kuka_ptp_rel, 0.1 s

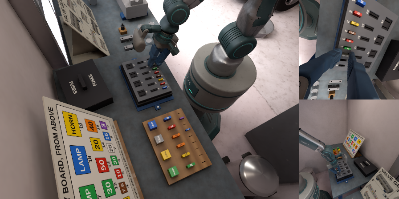R joints 2 -2 135 5 32 77, 420 -1 929, 26 4 -96, 96 13 26, 21. Torso joints 64. Camera 602 475 1524, -19 -45 -88, -96 26 7

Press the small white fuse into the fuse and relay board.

PTP_REL {A1 0.14, A2 -0.54, A3 0.20, A4 0.02, A5 0.36, A6 -0.14}
